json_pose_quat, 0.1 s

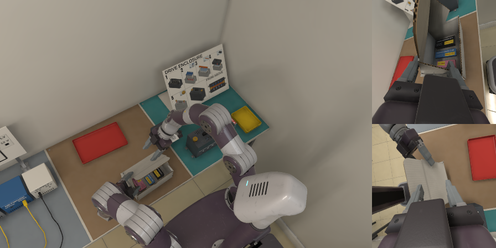R 461 -3 1057, 2 57 -82, 100 -2 1, 58. L 429 109 930, 43 -75 -50, -77 -1 -64, 69. Base. Camera -73 302 2284, 39 -37 -84, -57 -82 9
{"right": {"position": [0.461, -0.003, 1.057], "rotation": [0.206, -0.681, -0.669, -0.215], "gripper": 0.058}, "left": {"position": [0.429, 0.109, 0.930], "rotation": [0.055, 0.509, -0.702, 0.495], "gripper": 0.069}, "base": [0.000, 0.000, 0.000]}

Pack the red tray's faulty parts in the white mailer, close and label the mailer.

{"right": {"position": [0.460, 0.014, 1.057], "rotation": [0.208, -0.676, -0.675, -0.214], "gripper": 0.061}, "left": {"position": [0.430, 0.109, 0.929], "rotation": [0.055, 0.508, -0.703, 0.495], "gripper": 0.066}}
